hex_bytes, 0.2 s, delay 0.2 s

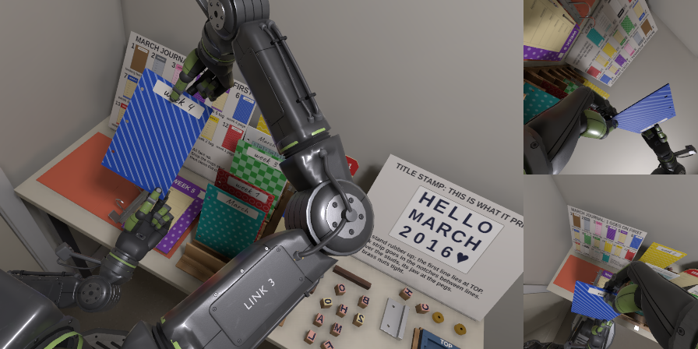R -74 416 497, -57 79 -22, 34 47 82, 0, tips 15 41 124, 25 51 125, 7 53 125, -10 43 56, -22 42 51. L -98 590 399, 38 -83 42, -22 -52 -83, 0, tips 15 -41 124, 24 -51 125, 5 -52 124, -10 -41 57, -22 -41 52. Base. Camera 824, 15 77 62, 98 -19 0

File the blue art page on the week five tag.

7FA8007A6800800800E4380279F8078038638048018668077FD7F58197FA7F480D7F37FB7768227FC7F5FFF800800800800800800800800800800800800800800800800800800
